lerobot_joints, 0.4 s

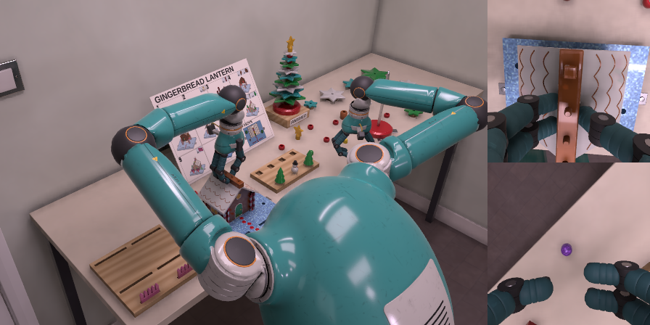R joints 121 139 -90 131 104 -86 -31, 293 -470 84, 1 0 -100, 67 74 0, 24, tips 0 -21 130, 12 20 130, -12 20 130. L joints 142 36 -81 98 -69 90 2, 420 -56 148, 3 5 -100, 0 -100 -5, 12, tips 0 14 145, 12 -15 146, -12 -15 146. Torso joints 330. Base. Camera -364 642 937, 59 -57 -58, -69 -72 0
{"right_j1.pos": 121.0, "right_j2.pos": 139.1, "right_j3.pos": -89.9, "right_j4.pos": 130.8, "right_j5.pos": 104.4, "right_j6.pos": -86.4, "right_j7.pos": -30.6, "right_grip.pos": 19, "right_thumb_x.pos": 0.0, "right_thumb_y.pos": -21.0, "right_thumb_z.pos": 129.6, "right_index_x.pos": 11.5, "right_index_y.pos": 19.7, "right_index_z.pos": 130.2, "right_middle_x.pos": -11.5, "right_middle_y.pos": 19.9, "right_middle_z.pos": 130.2, "left_j1.pos": 141.7, "left_j2.pos": 36.0, "left_j3.pos": -80.9, "left_j4.pos": 97.8, "left_j5.pos": -68.9, "left_j6.pos": 90.5, "left_j7.pos": 2.0, "left_grip.pos": 10, "left_thumb_x.pos": 0.0, "left_thumb_y.pos": 14.5, "left_thumb_z.pos": 144.6, "left_index_x.pos": 11.5, "left_index_y.pos": -14.7, "left_index_z.pos": 146.5, "left_middle_x.pos": -11.5, "left_middle_y.pos": -14.7, "left_middle_z.pos": 145.7, "t1.pos": 329.8, "forward.pos": 0.0, "left.pos": 0.0, "turn_left.pos": 0.0}

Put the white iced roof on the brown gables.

{"right_j1.pos": 118.8, "right_j2.pos": 138.9, "right_j3.pos": -93.7, "right_j4.pos": 131.4, "right_j5.pos": 101.6, "right_j6.pos": -81.3, "right_j7.pos": -28.5, "right_grip.pos": 19, "right_thumb_x.pos": 0.0, "right_thumb_y.pos": -20.9, "right_thumb_z.pos": 129.7, "right_index_x.pos": 11.5, "right_index_y.pos": 20.0, "right_index_z.pos": 130.2, "right_middle_x.pos": -11.5, "right_middle_y.pos": 20.2, "right_middle_z.pos": 130.3, "left_j1.pos": 141.7, "left_j2.pos": 36.0, "left_j3.pos": -81.0, "left_j4.pos": 97.8, "left_j5.pos": -69.0, "left_j6.pos": 90.5, "left_j7.pos": 2.0, "left_grip.pos": 0, "left_thumb_x.pos": 0.0, "left_thumb_y.pos": 15.5, "left_thumb_z.pos": 144.6, "left_index_x.pos": 11.5, "left_index_y.pos": -13.7, "left_index_z.pos": 146.5, "left_middle_x.pos": -11.5, "left_middle_y.pos": -13.7, "left_middle_z.pos": 145.7, "t1.pos": 329.8, "forward.pos": 0.0, "left.pos": -0.1, "turn_left.pos": 0.0}
